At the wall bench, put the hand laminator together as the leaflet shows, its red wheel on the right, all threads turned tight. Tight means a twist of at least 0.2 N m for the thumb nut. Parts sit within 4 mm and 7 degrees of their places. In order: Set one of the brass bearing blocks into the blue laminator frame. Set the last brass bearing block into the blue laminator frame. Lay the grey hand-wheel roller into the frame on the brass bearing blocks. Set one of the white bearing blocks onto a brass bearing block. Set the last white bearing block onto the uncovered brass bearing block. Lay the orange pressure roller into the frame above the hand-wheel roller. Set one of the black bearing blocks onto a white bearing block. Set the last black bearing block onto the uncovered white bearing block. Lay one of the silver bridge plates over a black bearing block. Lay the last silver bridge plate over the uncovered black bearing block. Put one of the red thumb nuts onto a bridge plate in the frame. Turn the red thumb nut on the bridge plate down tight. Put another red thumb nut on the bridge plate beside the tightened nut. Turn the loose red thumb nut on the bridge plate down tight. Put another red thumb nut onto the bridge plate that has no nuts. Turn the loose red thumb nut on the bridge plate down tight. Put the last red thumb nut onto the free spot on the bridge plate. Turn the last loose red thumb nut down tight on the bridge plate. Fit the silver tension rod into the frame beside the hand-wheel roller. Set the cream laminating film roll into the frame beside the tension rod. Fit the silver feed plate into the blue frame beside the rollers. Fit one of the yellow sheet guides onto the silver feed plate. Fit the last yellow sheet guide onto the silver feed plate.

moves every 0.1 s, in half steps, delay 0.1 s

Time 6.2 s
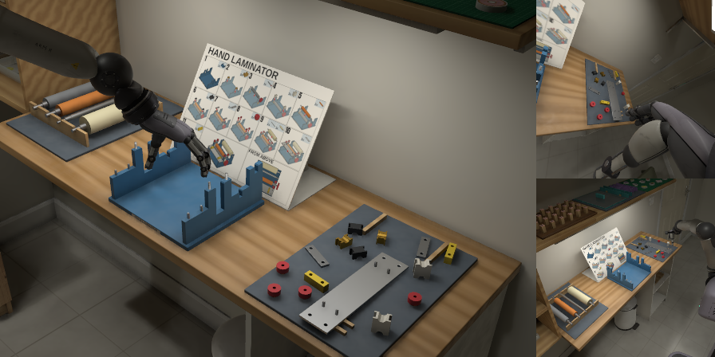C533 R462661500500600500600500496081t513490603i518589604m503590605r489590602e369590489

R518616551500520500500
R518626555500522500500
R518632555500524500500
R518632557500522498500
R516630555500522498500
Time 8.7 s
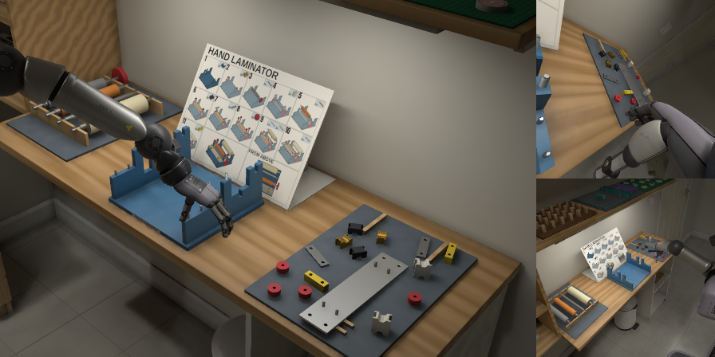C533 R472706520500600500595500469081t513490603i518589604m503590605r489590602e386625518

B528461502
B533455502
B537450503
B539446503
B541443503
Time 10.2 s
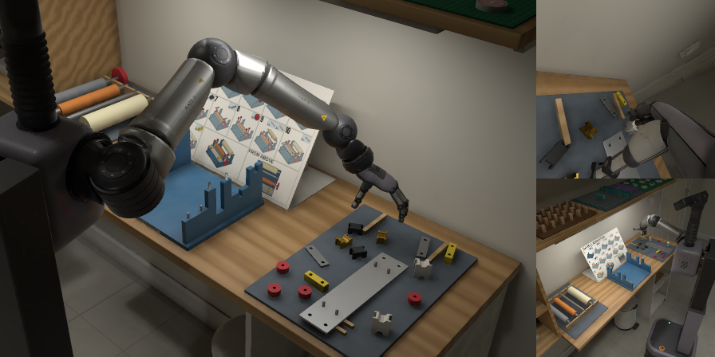C533 R564707537500600500596500472081t513490603i518589604m503590605r489590602e474624532

B509489500
hold
hold
hold
hold
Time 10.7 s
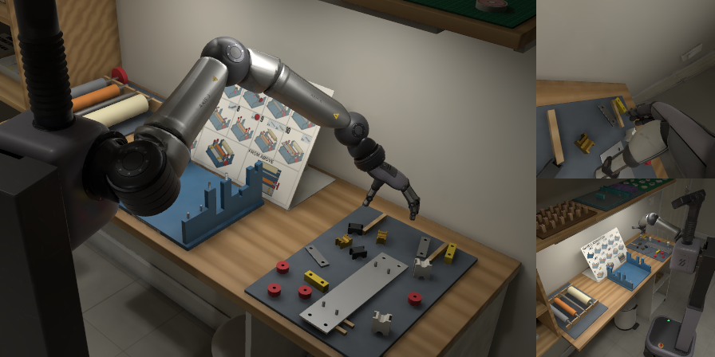C533 R568706538500600500596500472081t513490603i518589604m503590605r489590602e481624533

hold
hold
hold
hold
R496516504t500506501i500494501m500493500r500493500
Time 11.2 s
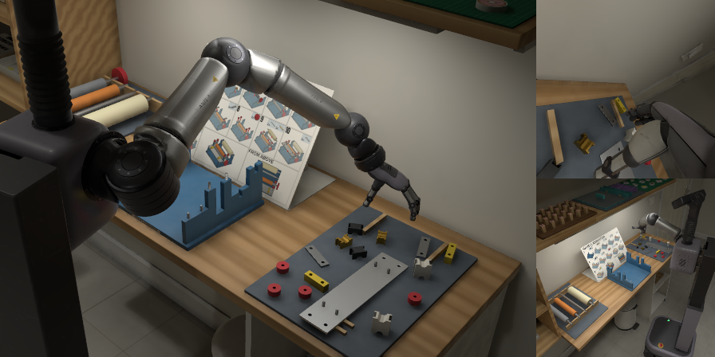C533 R568706538500600500596500472081t513490603i518589604m503590605r489590602e481625533

R495534510t500512501i500488501m500488500r500488500
R493548517500498500500i500487501m500488500r500488500
R493548519t500512500i500489500m500488500r500489500
R493536515t500512500i500489500m500488500r500488500
Rt500513500i500489500m500488500r500488500
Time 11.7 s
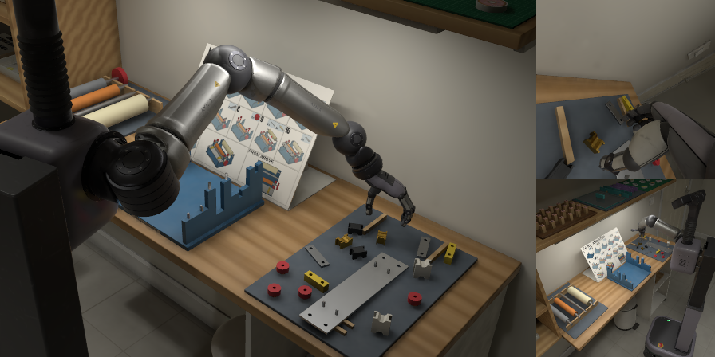C533 R568713540500600500596500473058t513504604i518574606m503575605r490575602e482629535

Rt500503500i500497500m500495500r500494500
R498500500t501511499i500495499m500497499r500495500
Rt500501500i500496500m500497500r500497500
Rt500503500m500496500r500496500
Rt500509499i500494500m500497500
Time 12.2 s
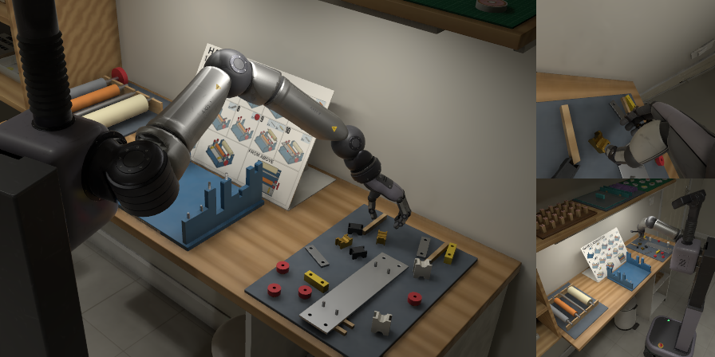C533 R568715541500600500596500473037t513515604i518564605m503565605r490564602e482631535

Rt502525493i500486497m500493498
Rt500505499i500496499m500498499
Rt499493501i500504500m500500501
hold
hold
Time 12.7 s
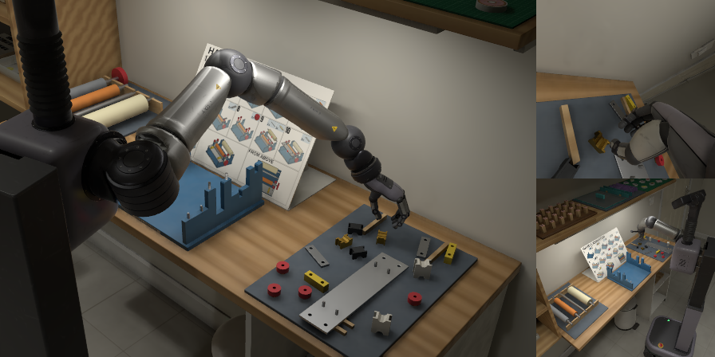C533 R568715541500600500596500473025t513522603i518559605m503561605r490563602e482631535

hold
hold
R496514500
R496532500500502498500
R494550498
R496556498
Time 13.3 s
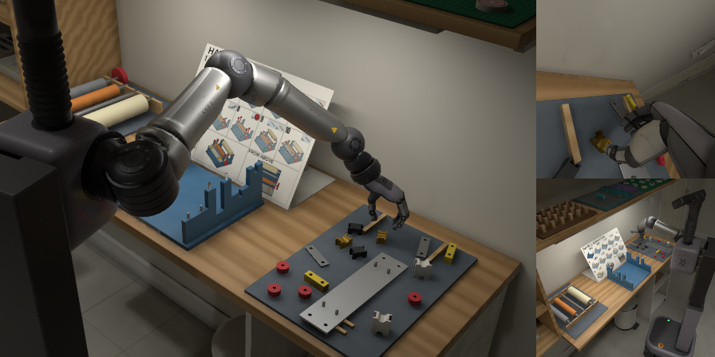C533 R567717541500600500596500473033t512517604i518562605m503562606r490563602e482632536

R496554500498502500500
R496548500
R496532500
hold
R498504498
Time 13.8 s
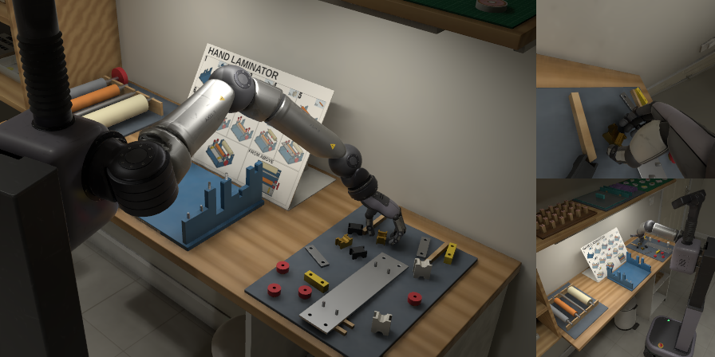C533 R567727541500600499596500471033t512517604i518562605m503562606r490562602e483640537

hold
hold
hold
Rt500504500i500497500m500495499r500495500
Rt500505500i500491500m500494499
Rr500495500
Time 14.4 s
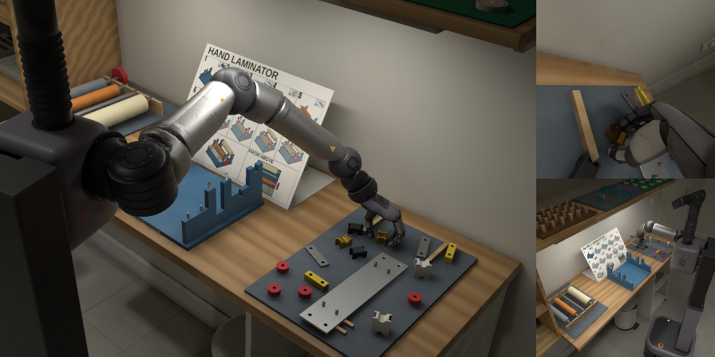C533 R567728541500600499596500471029t512518604i518560605m503560605r490560602e484641537

Rt500504500i500496500m500496500r500495500
Rt500503500i500497500m500496500r500495500
Rt500503500
Rt501505499m500499500
Rt502521493i499489496m500495498r500496500
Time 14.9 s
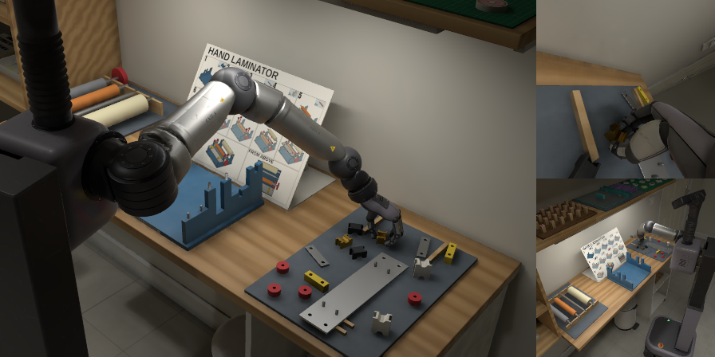C533 R567728541500600499596500471018t512523604i518553605m503554605r490553602e484641537

Rt504533485i499482492m500491496
Rt504530486
Rt503527488i500481493m501490496r500497500
Rt503524489i500482493
Rt502521492i500485495m501491497
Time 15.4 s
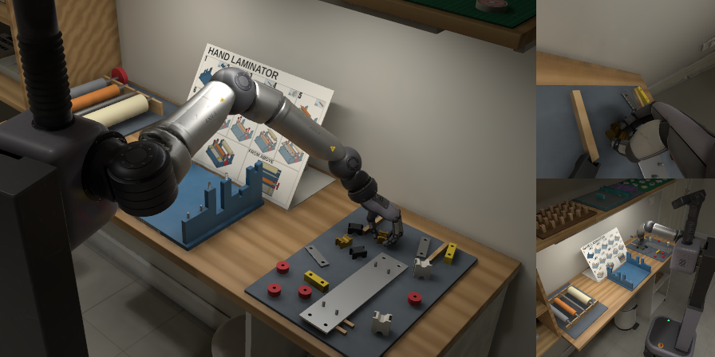C533 R567728541500600499596500471014t513527604i517553605m503554605r490549602e484641537

Rt502517494i499488496m500494498
Rt501514496i499490497
R498494500t501509498i499493498m500496499
R498476500t501507498i499494498m500497499
R494450500502498500500t501506498i500495499
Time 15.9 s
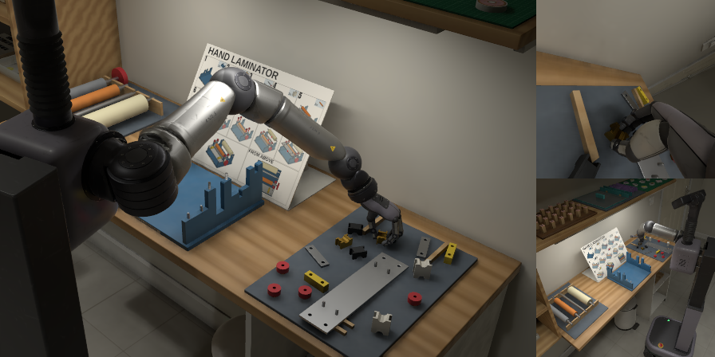C533 R567728541500600499596500471016t512525604i517553605m504554605r490548602e484641537

R477414508502488500500t500505499i500496499
R453392518502474502500t500506498i500495499
R416398533500454504500t501509498i500493498m500497499
R385418543500438506500t501510497i500494498
R362442553498424506500t501511497i500493498m500495499r500499500
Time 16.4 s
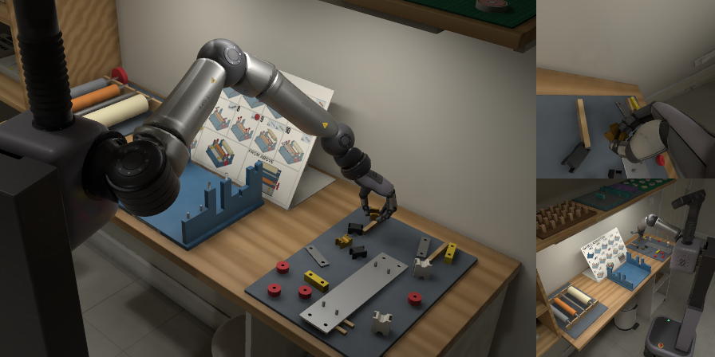C533 R560712544499600500599501486016t512525604i518552605m504554605r490548602e479626535

R352454558499418508500
R348460562499414508500
R346462562499414508500
R346464562497414508500t501509497i499494498m500496498
R344464562497414508500t501508498m500497498
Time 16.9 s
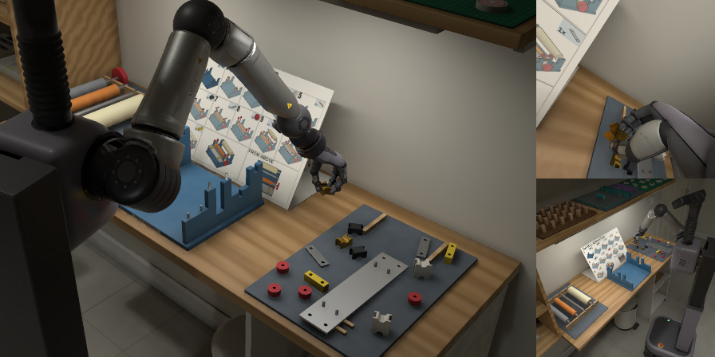C533 R532704555495600497592506539016t512525604i518552605m504553606r490547602e471604523

R345464564495414508500i500495498
R345464564494414506500t500509498i500494499
R346464564494414506500t501512497i500493498m500496499
R346466562494414506500t501514496i499492498
R346466562494414504500t501513496
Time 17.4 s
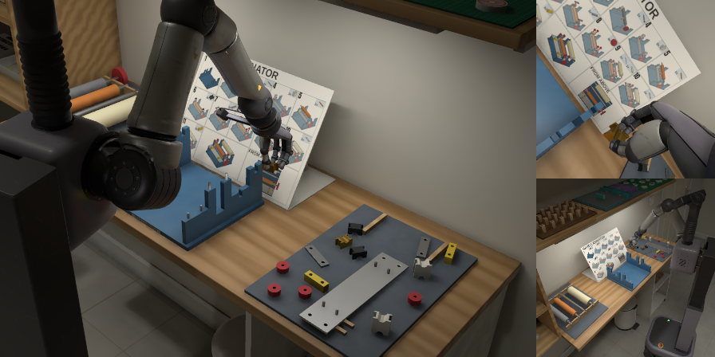C533 R502697567495599490556511582016t513525604i518552605m504553605r490547602e468594512

R346466562492414505500t501510497i500493498
R344464562492416505500t500508498i500494498
R345464564492416503500t500507498i500495498m500497498
R345464564492416503500t500506499m500497499
R344466562492416501500i500496499
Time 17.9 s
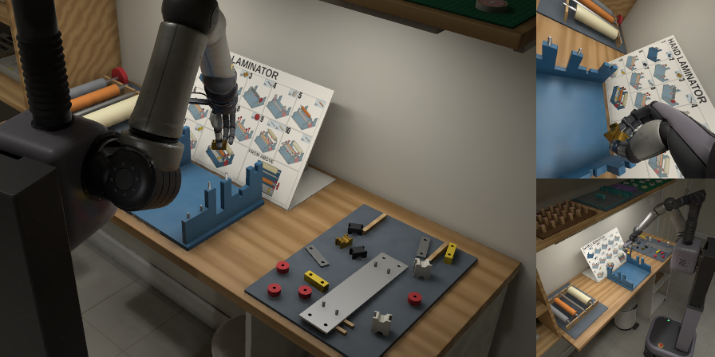C533 R473691579501599483502517599016t512524604i518552605m503553605r490547602e469593509

R344466562492416501500t501509498i500494499
R344466560492416501500t501511497
R346470560494416498500t501509498
R354480557494420498500t500507498i500496498
R377508546496432498500t500505499i500497499m500498499
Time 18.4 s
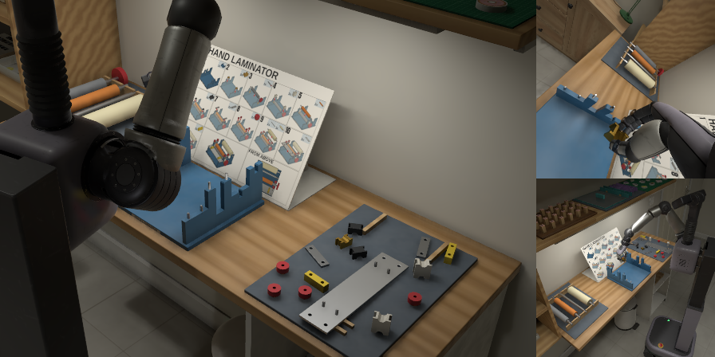C533 R444685591512597481449522583016t512525604i518552606m503553605r490547602e470599518

R408536533496450498500t500503499
R443556518498470500500
R471560508t500504499
R488546503t500506499
Rt501508498i499496498
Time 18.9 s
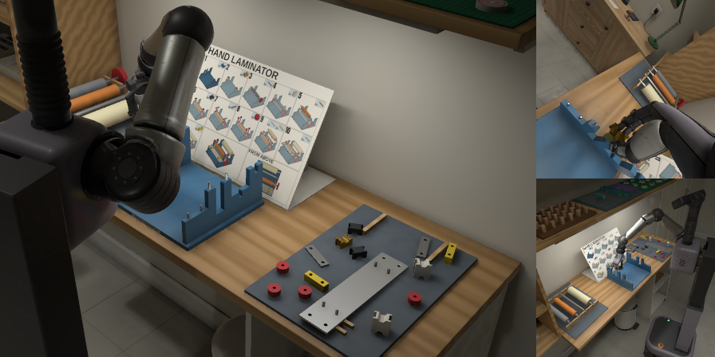C533 R429692597518597483428525565017t512523604i518552606m503553605r490547602e465609530

Rt501509498i499495498m500497499
hold
Rt501510498i500494499m500496499
Rt501511497i500493498
hold
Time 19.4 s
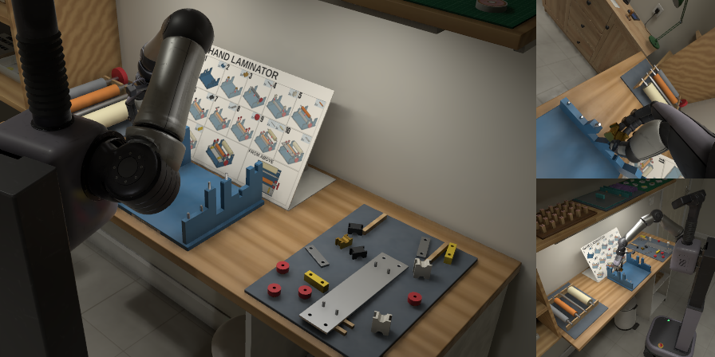C533 R429694597518597484428524565016t512525605i518553605m503553605r490547602e465611531

Rt501508498i500494498
Rt500506499i500496499m500497499
R500500498t500505499
Rt500505499i499497499m500498499
Rt500504499
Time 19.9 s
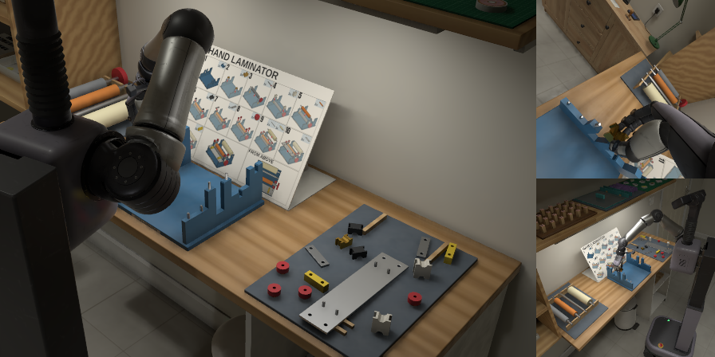C533 R429694597518597484428524565016t512524605i518552605m503553605r490547602e465611531

Rt500503499i500498499
hold
Ri500498500m500499500
Rt501508498i500496499m500498499
Rr500508499
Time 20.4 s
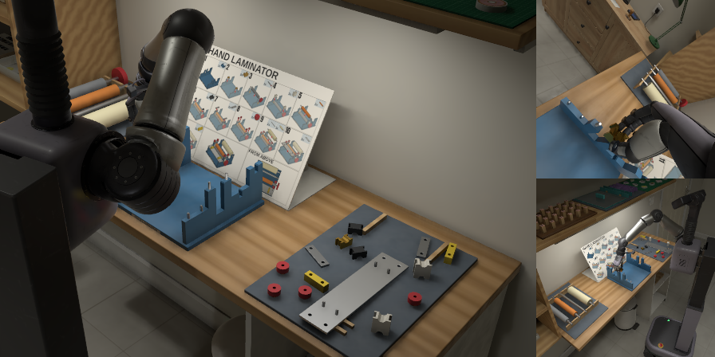C533 R429695597518597484428524565017t512523605i518553605m503553605r490547602e465611531

hold
Rt500507499r501509500
Rr500512501
Rr500512501
Rr499511500
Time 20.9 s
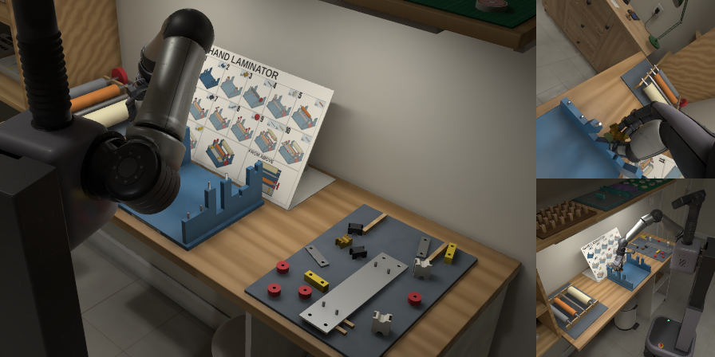C533 R429695597518597484428524565016t512524605i518552605m503553605r490560602e465611531

hold
hold
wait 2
R494500500494496500500
R492502501488492503500
R492510501
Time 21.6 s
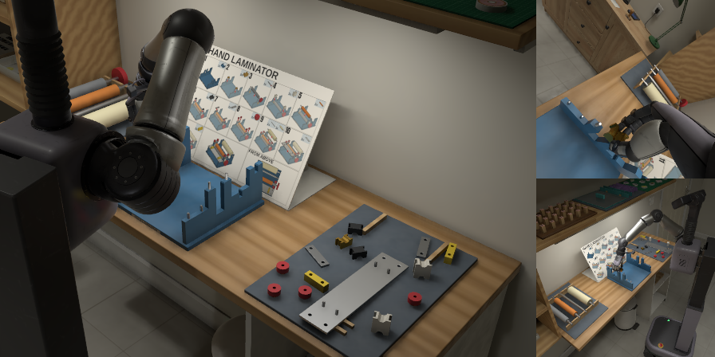C533 R429695597518597483428525565016t512524605i518552605m503553605r489568602e465611532

R494518500
R498524500
R498526498
R498522498
R498518498
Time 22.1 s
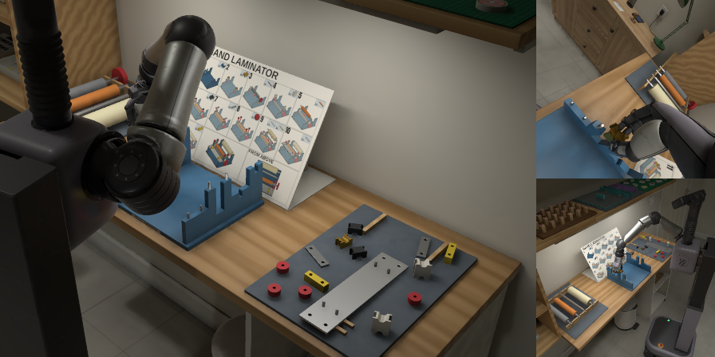C533 R428698598517596479426527561016t512524605i518552605m503553605r489568602e466615534

R498514498
R500510498
R502506498
R504502496
R506500496498500504500
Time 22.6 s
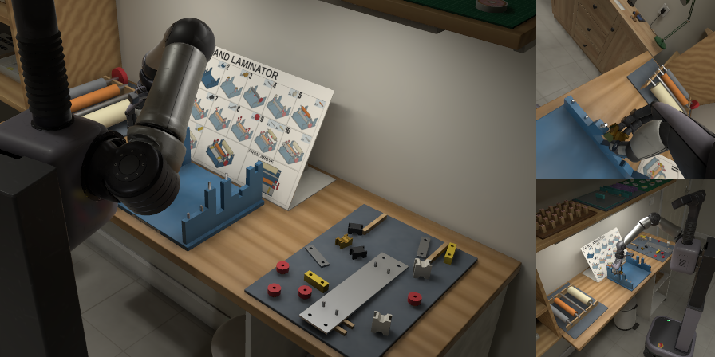C533 R428701597517596479426527561016t512524605i518552605m503553605r489568602e466617535

R506500496499500512500
R506500496498500520500
R508502497498500528500
R508502497500502530500
R506502498502502526500
